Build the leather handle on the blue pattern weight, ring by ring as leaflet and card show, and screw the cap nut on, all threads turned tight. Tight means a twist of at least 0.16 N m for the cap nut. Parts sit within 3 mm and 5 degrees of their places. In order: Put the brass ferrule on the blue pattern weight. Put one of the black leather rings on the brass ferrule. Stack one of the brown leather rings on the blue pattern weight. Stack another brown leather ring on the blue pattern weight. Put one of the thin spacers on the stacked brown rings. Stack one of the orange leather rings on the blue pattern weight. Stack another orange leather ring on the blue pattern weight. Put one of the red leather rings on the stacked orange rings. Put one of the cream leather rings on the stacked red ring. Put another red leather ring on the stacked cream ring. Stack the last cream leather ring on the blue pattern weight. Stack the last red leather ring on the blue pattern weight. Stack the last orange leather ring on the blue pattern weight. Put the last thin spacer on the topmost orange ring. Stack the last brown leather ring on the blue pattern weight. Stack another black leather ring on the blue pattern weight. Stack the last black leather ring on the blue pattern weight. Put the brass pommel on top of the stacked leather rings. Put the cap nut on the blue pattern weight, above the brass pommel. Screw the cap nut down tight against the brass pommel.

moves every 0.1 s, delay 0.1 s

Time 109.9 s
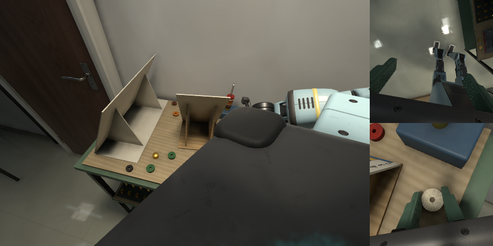C546 R556633372480585549592500538033e623546311 L423546221500600499569500572110e391512155 E454546

R499463513501507501500
R500456517501510500500
R500452520501512500500e500501500
R499451522501512500500e498503505
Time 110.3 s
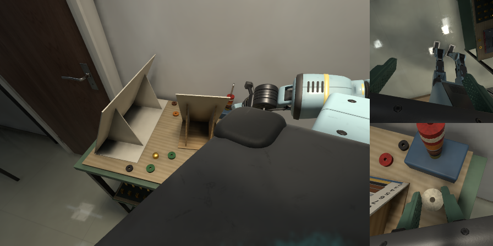C546 R556612380488584553597500522033e624545310 L423547222500600499569500572110e391512155 E454546

R500452523501512500500e496503509
R500452522501513500500
R500453522500513500500
R499461522500512500500
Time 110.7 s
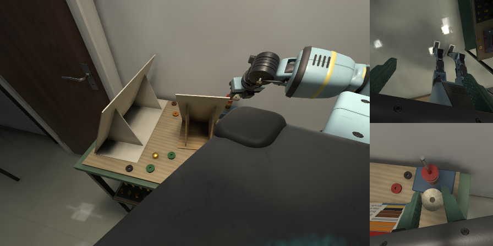C546 R555594389497584555600500506033e620545315 L423547222500600499569500572110e390512155 E454546

R499473522500511500500
R499488521500510500500
R500499519499509500500
R500504515499506500500
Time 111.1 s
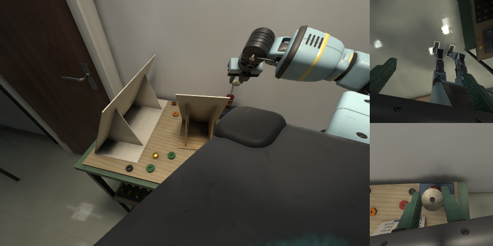C546 R555587398505584553600500490033e614545324 L423547222500600499569500572110e391512155 E454546

R500505510499504500500
hold
R500501501
hold
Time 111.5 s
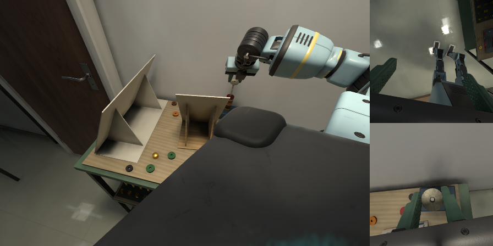C546 R555588401507585552599500487033e613545326 L423547222500600499569500572110e391512155 E454546

hold
R499501501
R499503501
R500504500
R500504500
R500506500
